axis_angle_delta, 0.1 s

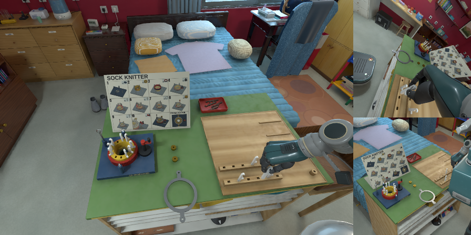R 272 -413 196, 1 0 -100, 49 87 0, 0, tips 15 37 124, 16 57 126, 7 44 67, -10 41 60, -21 41 54. Base. Head -20 47. Camera 124 -34 746, 64 -23 -73, -34 -94 0

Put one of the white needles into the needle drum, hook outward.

position: 0.0 0.0 0.0; thumb: 0.0 0.6 -0.2; index: 0.1 -0.6 -0.2; middle: 0.0 0.0 0.0; ring: 0.0 0.0 0.0; little: 0.0 0.0 0.0
base: 1.1 4.8 -6.8
